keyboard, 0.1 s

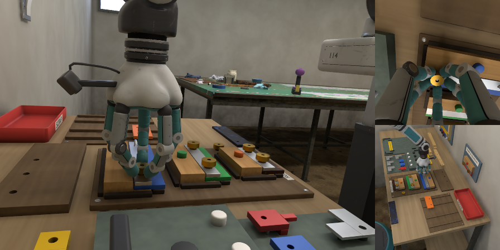R -56 157 392, 0 100 1, 48 -1 88, 24, tips 0 -20 145, 19 -6 145, 12 16 146, -12 16 146, -19 -7 146. Base. Camera 195, 2 23 97, 100 -8 0

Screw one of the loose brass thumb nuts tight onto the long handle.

> d1 s1 q11 z12 ring 0 1 1
